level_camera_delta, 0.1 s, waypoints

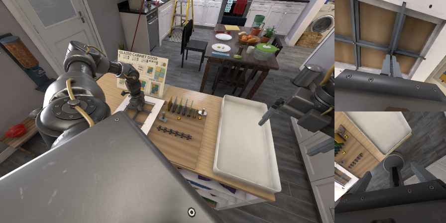R 319 307 176, 0 100 0, 67 0 -74, 110. L -190 684 604, 4 100 -1, 34 0 94, 4. Base. Head 48 50. Camera 1611, 0 77 64, 100 0 0

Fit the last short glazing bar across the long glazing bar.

R500500500 L498506500500501500496 B500500500 E499500
